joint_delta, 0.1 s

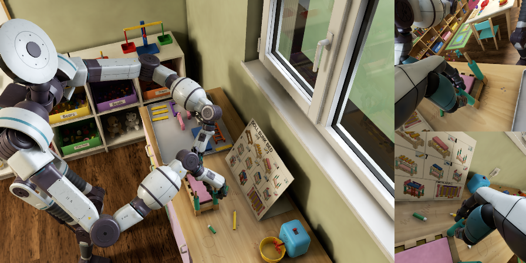R joints 61 24 -47 95 13 -87 61, 795 -101 132, 1 1 -100, 95 -30 0, 13, tips 19 41 152, 33 73 154, 8 75 153. L joints 88 38 -82 79 111 -69 -79, 713 107 133, 1 -2 -100, 35 94 -2, 13, tips 24 -41 153, 34 -75 154, 8 -74 154. Torso joints 495. Base. Camera 843 -1106 1564, -8 70 -71, 100 6 -5

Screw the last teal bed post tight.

R502474505486462442562487t507530489i497484494m500485493 L507474497466509438426487t498471489i497514495m499514494 B500500500
